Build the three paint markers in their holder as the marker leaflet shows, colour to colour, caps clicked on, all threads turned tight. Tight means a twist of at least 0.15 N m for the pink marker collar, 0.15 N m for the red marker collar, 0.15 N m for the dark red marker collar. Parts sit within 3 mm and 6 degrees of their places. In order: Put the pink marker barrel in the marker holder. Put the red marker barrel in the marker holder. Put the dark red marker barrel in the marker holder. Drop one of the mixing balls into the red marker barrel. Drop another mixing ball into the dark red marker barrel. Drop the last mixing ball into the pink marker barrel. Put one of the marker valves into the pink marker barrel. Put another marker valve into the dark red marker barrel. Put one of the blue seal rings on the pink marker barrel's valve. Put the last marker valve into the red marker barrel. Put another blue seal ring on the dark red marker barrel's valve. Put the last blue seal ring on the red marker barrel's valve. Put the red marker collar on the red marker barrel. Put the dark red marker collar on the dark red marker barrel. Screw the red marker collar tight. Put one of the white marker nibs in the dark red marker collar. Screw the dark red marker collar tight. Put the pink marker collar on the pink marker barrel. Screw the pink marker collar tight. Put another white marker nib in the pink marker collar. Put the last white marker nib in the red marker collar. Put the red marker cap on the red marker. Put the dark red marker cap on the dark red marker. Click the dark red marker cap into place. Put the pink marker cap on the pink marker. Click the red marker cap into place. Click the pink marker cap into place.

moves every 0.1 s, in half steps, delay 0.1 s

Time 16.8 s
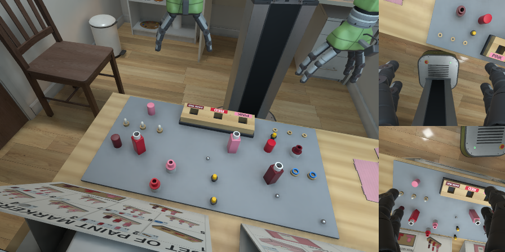C549 R501578400500600500600500507126t518426647i518574647m482574647r482426647e552542450 L605587383500600500400500493126t518574647i518426647m482426647r482574647e645541446

R502498502 L502498502
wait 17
Lt500499500i500501500m500501500r500499500
R502498502500494500500t500506500i500494500m500494500r500506500 L502500502500494500500t500494500i500506500m500506500r500494500
R502498502500490500500t500512500i500489500m500489500r500511500 L502500502500490500500t500488500i500512500m500512500r500488500
R502498502500492500500t500511500i500489500m500489500r500511500 L502498502500492500500t500489500i500512500m500512500r500488500
Rt500509499i500489499m500489499r500511499 L502498502t500491500i500511500m500511500r500489500
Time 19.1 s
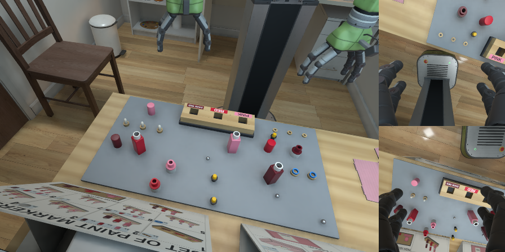C549 R500578400500600500599500511115t518435647i518565647m482565647r482435647e552542450 L605587383500600500401500489114t518565647i518435647m482435647r482565647e645542446

Rt500506500i500489500m500489500r500511500 Lt500494500i500511500m500511500r500489500
Rt500505500i500489500m500489500r500511500 Lt500495500i500511500m500511500r500489500
Rt500506500i500488500m500488500r500512500 Lt500495500i500511500m500511500r500489500
Rt500507500i500489498m500489498r500511498 Lt500493500i500511498m500511498r500489498
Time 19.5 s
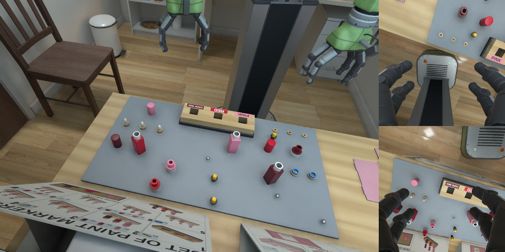C549 R500578400500600500599500511094t518443647i518553647m482553647r482447647e552542450 L605587383500600500401500488093t518557647i518448647m482448647r482552647e645542446

R503498503t500508500i500489494m500489494r500511494 Lt500492499i500511493m500511493r500489493
R503498505t500508500i500488488m500488488r500512488 L503498505t500491499i500512488m500512488r500488488
Rt500508498i500487486m500487486r500513486 Lt500491498i500512486m500512486r500488486
Rt500509494i500489489m500489489r500511489 Lt500491495i500511490m500511490r500489490
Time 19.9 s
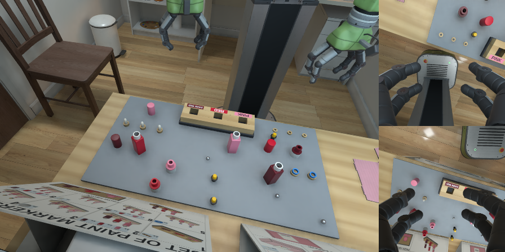C549 R501578400500600500599500511068t518453647i518537639m482537639r482463639e552542451 L605587383500600500401500488068t518547646i518463638m482463638r482537638e645542446

Rt500509491i500490495m500490495r500510495 Lt500491492i500511495m500511495r500489495
Rt500510488i500490498m500490498r500510498 Lt500490488i500510498m500510498r500490498
Rt500511490i500495500m500495500r500505500 Lt500489489i500506499m500506499r500494499
Rt500510493i500495500m500495500r500505500 Lt500491493i500505500m500505500r500495500 B500498499
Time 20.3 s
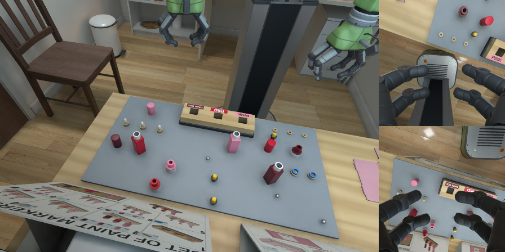C549 R501578400500600500599500511043t518465636i518524631m482524631r482476631e552542451 L605587383500600500401500488042t518534636i518476631m482476631r482524631e646542446

Rt500508497 Lt500493497 B501492494
R502498502t500507499 Lt500493499 B503481486
Rt500503499i500499499m500499499r500501499 Lt500496499i500501499m500501499r500499499 B505468478
Rt500504498i500496498m500496498r500504498 Lt500496499i500504498m500504498r500496498 B507458471
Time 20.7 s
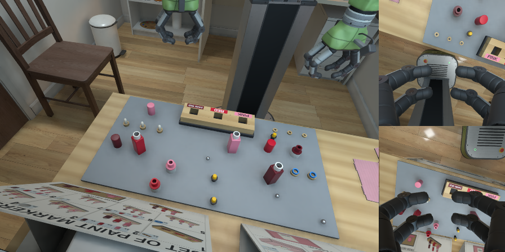C549 R496577402499600500600501509029t518476631i518521631m482521631r482479631e549542451 L599587382499600500400499491029t518524631i518479631m482479631r482521631e642542444

Rt500503500i500500499m500500499r500500499 Li500500499m500500499r500501500 B508450465
Rt500501500i500498500m500498500r500502500 Li500502499m500502499r500498499 B508444460
Rt500501501i500502501m500502501r500498501 Li500498501m500498501r500502501 B508442459
B508442459
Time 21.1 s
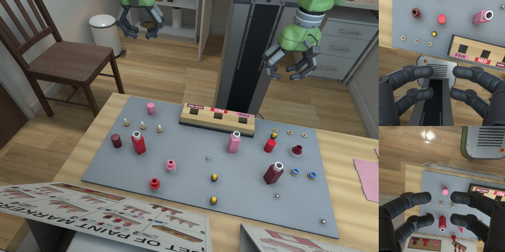C549 R465578409500600500600500499025t518478630i518519630m482519630r482481630e527542452 L567587379500600501400500501025t518522630i518481630m482481630r482520630e619542437

B508445461
B507451465
B506459471
B505468477
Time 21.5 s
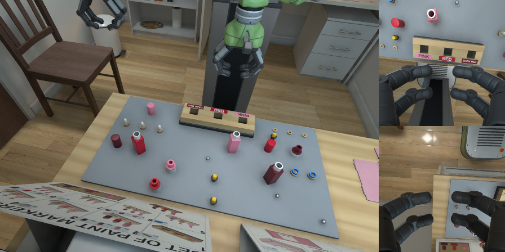C549 R437578421501600500599499488026t518479631i518521630m482521630r482479630e502541457 L534587380501600500401501512026t518521630i518479630m482479630r482521631e592542432

B503479485
hold
hold
hold
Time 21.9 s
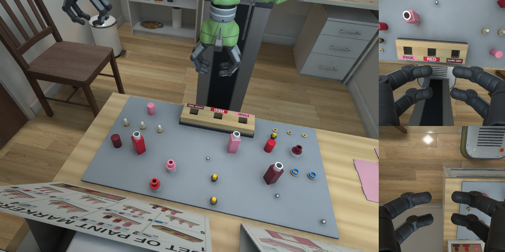C549 R427578426501600500599499484026t518479631i518521630m482521630r482479630e492541461 L523587381501600500401501516026t518521630i518479630m482479630r482521631e580542431

hold
hold
hold
hold
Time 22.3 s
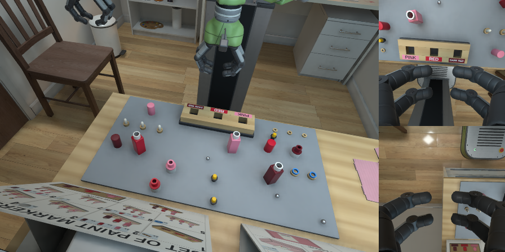C549 R429577425500600500599500484026t518479631i518521630m482521630r482479630e492541460 L525587381500600500401500515026t518521630i518479630m482479630r482521631e580542431

hold
hold
hold
hold
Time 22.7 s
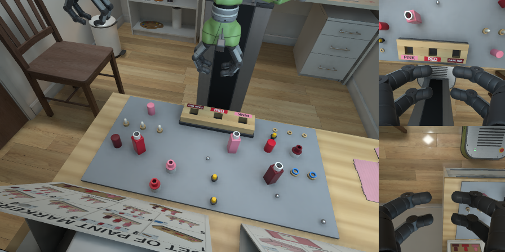C549 R428578425500600500599500484026t518479631i518521630m482521630r482479630e492541460 L524587381500600500401500515026t518521630i518479630m482479630r482521631e580542431

R502504502 L502504502
R500514502e500516500 L500514502e500516500
R500524502e500526500 L500524502e500526500
R502524500e500526500 L502526500e500526500
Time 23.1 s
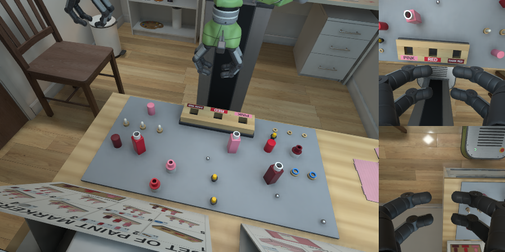C549 R428580425500600500599500484026t518479631i518521630m482521630r482479630e492543460 L524589381500600500401500515026t518521630i518479630m482479630r482521631e580543431

R504512501 Le500516500
hold
hold
R502498502
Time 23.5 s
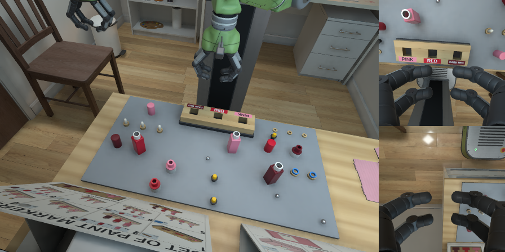C549 R429582425500600500599500484026t518479631i518521630m482521630r482479630e492546460 L524592381500600500401500515026t518521630i518479630m482479630r482521631e580547431

L502500502
L502500502500498500500
R504498499 L505496497500488500500
L508492494500480500500
L508492494500482500500
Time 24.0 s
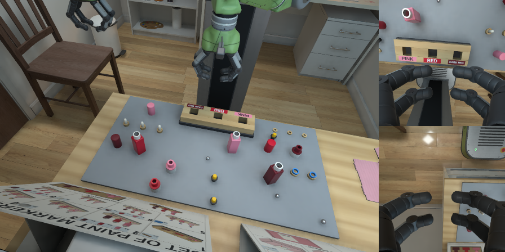C549 R429582425500600500599500484026t518479631i518521630m482521630r482479630e492546460 L524592381500600501401500512026t518521630i518479630m482479630r482521631e580547430

R502498500
hold
hold
L504496499500490500500
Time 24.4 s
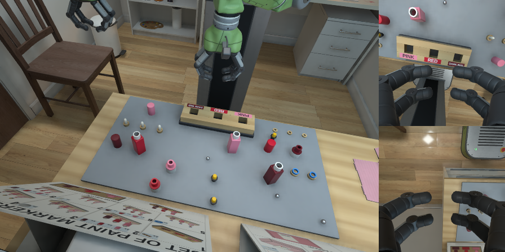C549 R429582425500600500599500484026t518479631i518521630m482521630r482479630e492546460 L525591380500600501400500504026t518521630i518479630m482479630r482521631e580546430

L506494493500480500500
L505494495500484502500
hold
hold
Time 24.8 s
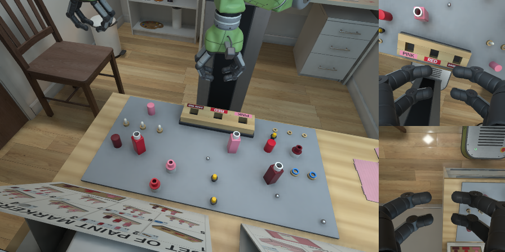C549 R429582425500600500599500484026t518479631i518521630m482521630r482479630e492546460 L525590379500600501400500495026t518521630i518479630m482479630r482521631e580546429

hold
L505496495498486500500
L508494492498476500500
L508496494500480500500
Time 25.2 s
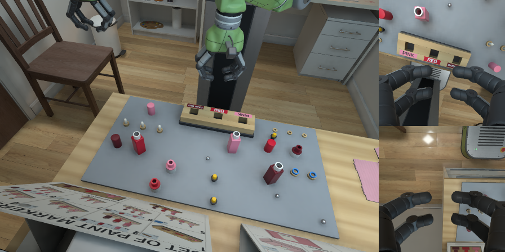C549 R429582425500600500599500484026t518479631i518521630m482521630r482479630e492546460 L526590378500600500400500492026t518521630i518479630m482479630r482521631e580547429

hold
hold
hold
L505496497500488500500
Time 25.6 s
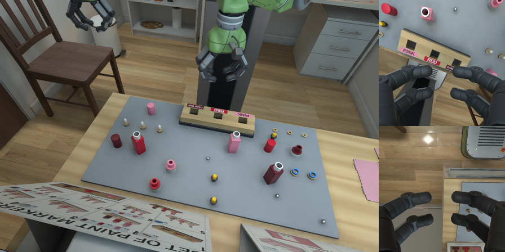C549 R429582425500600500599500484026t518479631i518521630m482521630r482479630e492546460 L526590377500600500401500483026t518521630i518479630m482479630r482521631e580547429

L508494494500478500500
L508494494500482500500
hold
hold
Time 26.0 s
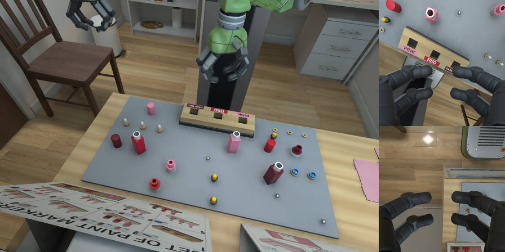C549 R429582425500600500599500484026t518479631i518521630m482521630r482479630e492546460 L527589376500600501404500473026t518521630i518479630m482479630r482521631e580547428

hold
L504496499500490500500
L505494495500480500500
L505496495500484500500
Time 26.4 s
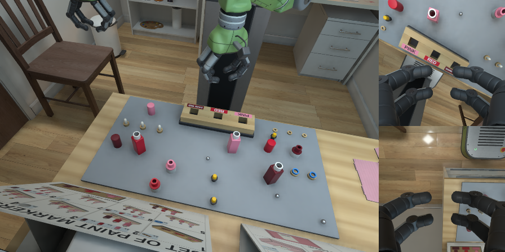C549 R429582425500600500599500484026t518479631i518521630m482521630r482479630e492546460 L528588375500600501405500468026t518521630i518479630m482479630r482521631e580547428

L504498499
hold
hold
L505498497498486500500
L508498492498474500500
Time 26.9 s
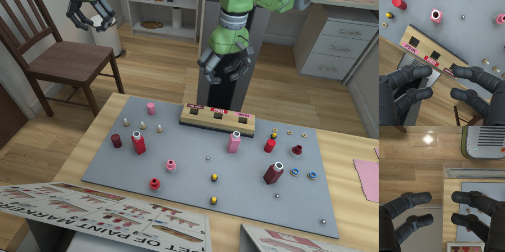C549 R429582425500600500599500484026t518479631i518521630m482521630r482479630e492546460 L528588375500600501407500464026t518521630i518479630m482479630r482521631e579547428

L508498494500480500500
hold
L502498500
hold
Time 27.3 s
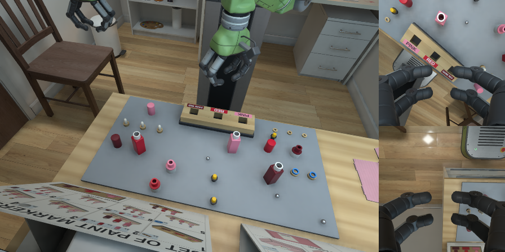C549 R429582425500600500599500484026t518479631i518521630m482521630r482479630e492546460 L529588373500600501412501453026t518521630i518479630m482479630r482521631e579547427

L502498500500498502500
L505498497500488502500
L508498494500478500500
L508498494500482500500
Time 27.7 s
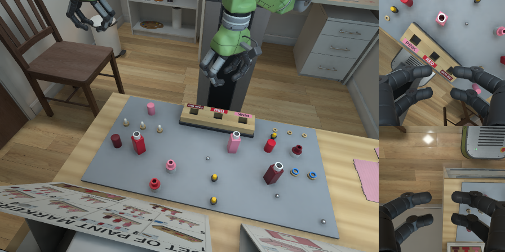C549 R429582425500600500599500484026t518479631i518521630m482521630r482479630e492546460 L529588373500600500414500448026t518521630i518479630m482479630r482521631e579547427

hold
hold
hold
R492514488 L504498499500490500500
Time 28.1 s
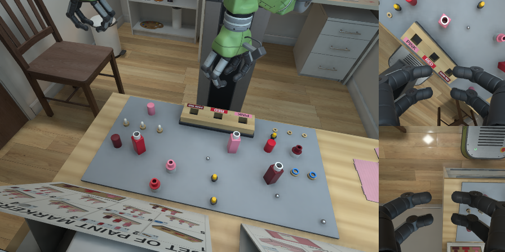C549 R429582425500600500599500484026t518479631i518521630m482521630r482479630e492546460 L530588372500600500417500443026t518521630i518479630m482479630r482521631e579548426

R485532468 L508500492500474500500
R481554440e467530474 L515516481500450500500e501506494
R485564419500498500500e468528468 L518534473498430500500e503502497
R508564401 L523548468500416500500
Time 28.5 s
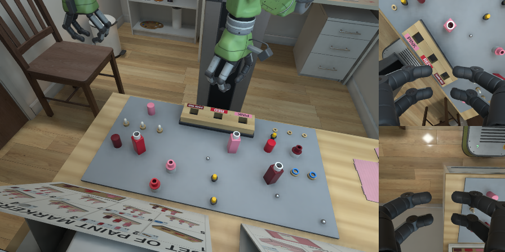C549 R425590416501600501599499485026t518479631i518521630m482521630r482479630e487550457 L531590369500600500434500425026t518521630i518479630m482479630r482521631e579548426

R535552397498496502500 L524552464500410500500
R562540397 L527554463498404500500
R578530399498496502500 L529554463498404500500
R582526399498496502500 L528554465498404500500
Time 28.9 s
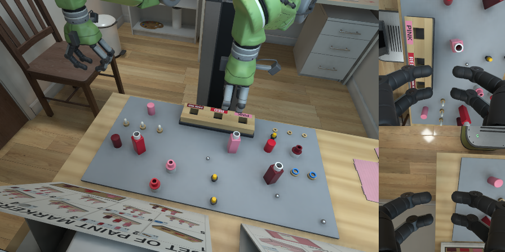C549 R433601395501600501599499487026t518479631i518521630m482521630r482479630e484556450 L536601362500600500493500400026t518521630i518479630m482479630r482521631e580554423

R581526401498494502500 L527552463498406500500
R581526401498494500500 L524550466498410500500
R581526401498496500500 L521548470500420502500
R581526401498496500500 L515544481500442502500
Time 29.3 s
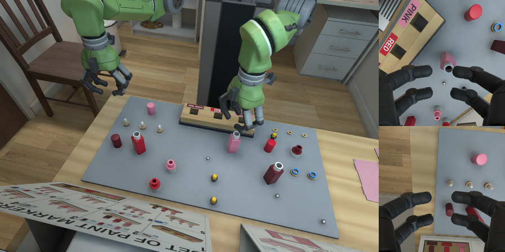C549 R449606374500600501600500491026t518479631i518521630m482521630r482479630e485560441 L541612354501600500554500416026t518521630i518479630m482479630r482521631e580561420

R581526401498494500500 L508536490498466500500
R578528407 L505520497498486500500
R570532417496496499500
R547536445
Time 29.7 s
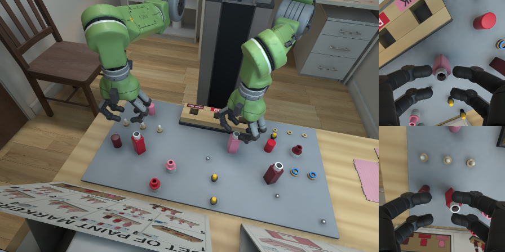C549 R465612354500600501600500494026t518479631i518521630m482521630r482479630e487560428 L542618352500600500571500430026t518521630i518479630m482479630r482521631e581565418

R525536473 L502498502
R510524494498500500500
hold
hold
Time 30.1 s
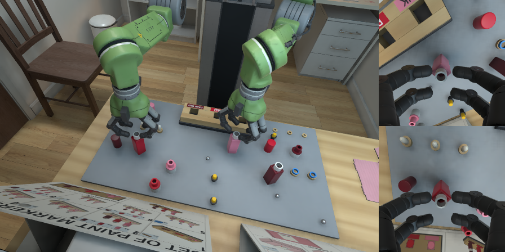C549 R469619348500600501600500495026t518479631i518521630m482521630r482479630e488561423 L542618352500600500571500430026t518521630i518479630m482479630r482521631e581565419

hold
hold
hold
R500498500
hold
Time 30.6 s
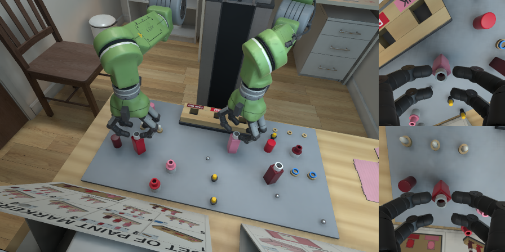C549 R469619349500600500600500495026t518479631i518521630m482521630r482479630e488561423 L542618352500600500571500430026t518521630i518479630m482479630r482521631e581565419

R500498502
hold
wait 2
R500516500 L500516500
R500532500500502502500 L498536500500502500500
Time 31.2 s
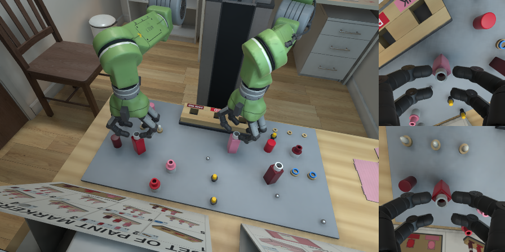C549 R469619349500600500600500495026t518479631i518521630m482521630r482479630e488561423 L542618352500600500571500430026t518521630i518479630m482479630r482521631e581565419

R500544500 L498546502
R500544500500504500500t500503500i500497500m500497500r500502500 L498544500t500497500i500503500m500503500r500497500
R500534500t500506500i500495500m500495500r500505500 L500536502t500494500i500505500m500505500r500495500
R502522502 L500524502500500502500
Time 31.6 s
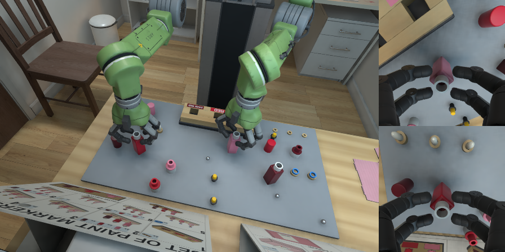C549 R469627348500600500600500493025t518479631i518521630m482521630r482479630e488562423 L542627351501600500571500429025t518521630i518480630m482480630r482521631e580567418

R502508502t500504500i500495500m500495500r500505500 L502510502i500505500m500505500r500495500
Rt500502500i500495500m500495500r500505500 Lt500498501i500505500m500505500r500495500
Rt500502500i500495500m500495500r500505500 Lt500498500i500505500m500505500r500495500
Rt500503500i500495500m500495500r500505500 Lt500497500i500505500m500505500r500495500
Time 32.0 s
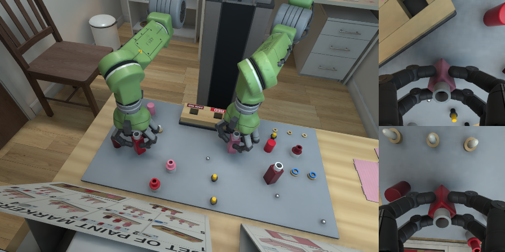C549 R469630348500600500600500492013t518485631i518515630m482515630r482485630e488563423 L542630351500600500571500429014t518515630i518485630m482485630r482515631e581567418

Rt500504500r500504500 Lt500496500
Rt500504500 Lt500496500
Rt500500498i500498498m500498498r500502498 L502500502t500501499m500501499
Rt500502497i500494496m500494496r500505496 Lt500499498i500505497m500505497r500495497
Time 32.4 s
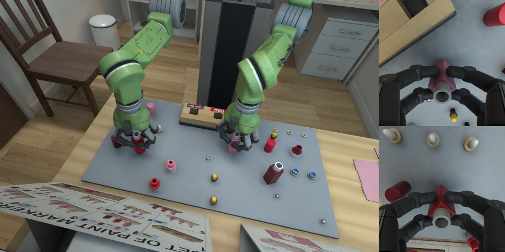C549 R469630348500600500600500492007t518488631i518511631m482511631r482489631e488563423 L542630351500600500571500429008t518512631i518489631m482489631r482511631e581567418

Ri500493496m500493496r500506496 Lt500498498i500507496m500507496r500494496
Lm500506497
L502490502i500506497
Rt500503498e498496498 L502474502e499502496
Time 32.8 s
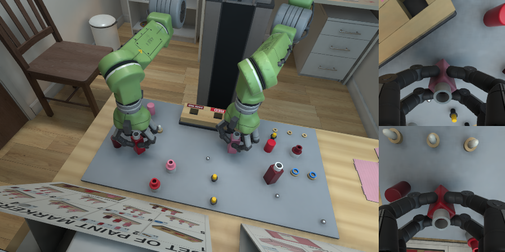C549 R469630348500600500600500492007t518487630i518511630m482511630r482489630e488563423 L542630352500600500571500429008t518513630i518489631m482489630r482511631e581567419

Rr500507496 L506458512500502500500
Rm500493496r500508496 L515450532500506500500
L529446562500512500500i500507496m500506497r500493496
R502498502i500493496 L540444585500516500500t500496498m500507496r500492496
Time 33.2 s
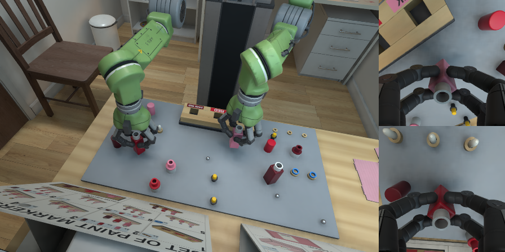C549 R469630348500600500600500492007t518487630i518511630m482511630r482489630e488563423 L543623354500600500569500428008t518513630i518489631m482489630r482511631e582568421

Rt500504498 L543454594500516500500i500508495m500508496r500491495
L540472587500516498500
L530496566502512498500
L518518539502508498500
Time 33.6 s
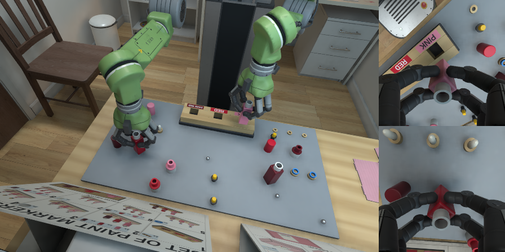C549 R469630348500600500600500492007t519488630i518511630m482511630r482489630e488563423 L551614371499600499561499421008t519513630i518489631m482489630r482511631e591568436

L507524516
hold
hold
hold
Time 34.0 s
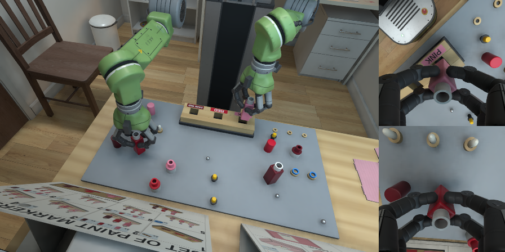C549 R469630348500600500600500492007t519488630i518511630m482511630r482489630e488563423 L553617376500600500558500419008t519513630i518489631m482490630r482511631e593569441

L502500502
L499504504500498500500
L497514503
L497518503498496502500
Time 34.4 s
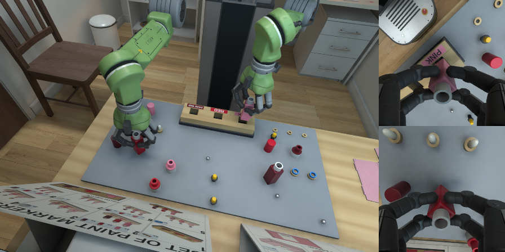C549 R469630348500600500600500492007t519488630i518511630m482511630r482489630e488563423 L553617376500600500559500419008t519513630i518489631m482490630r482511631e593569441

L500520502
L500514502
hold
hold
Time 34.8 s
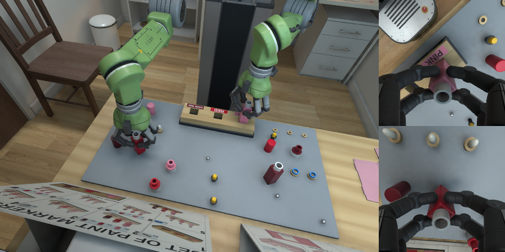C549 R469630348500600500600500492007t519488630i518511630m482511630r482489630e488563423 L553621376500600499560500420008t519513630i518489631m482490630r482511631e594570442

L502498502
hold
L502506502
L502520502
L500528502t500498499i500504498m500504498r500495498
L500522502t500501500i500501500m500501500r500499500
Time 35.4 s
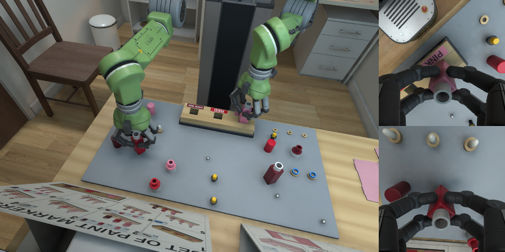C549 R469630348500600500600500492007t519488630i518511630m482511630r482489630e488563423 L553623377499600499560499420008t519513630i518489631m482490630r482511631e594571442

R503492503 L500510502i500499500m500499500r500501500
R505482503500498500500 Lt500502500i500498500m500498500r500502500
R522474513500494500500 L502500502t500503500i500497500m500497500r500503500
R547474527500486500500 Lt500503500i500496500m500496500r500504500
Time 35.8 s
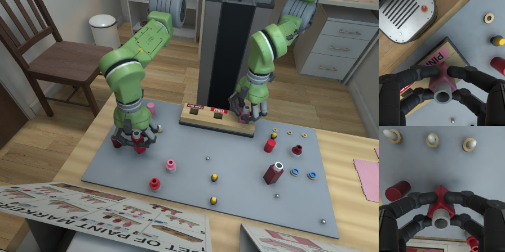C549 R469628348500600500600500493007t519488630i518511630m482511630r482489630e488563423 L553626376499600499560499420009t519514630i518489631m482489631r482512631e594572442

R575476541500478500500 L502486502t500506500i500492500m500492500r500507500
R593476550500472500500 L502462502t500504500
R606474557500468500500 L502446500t500502500
R610474557500468500500 L502442498t500501500i500497500m500497500r500503500
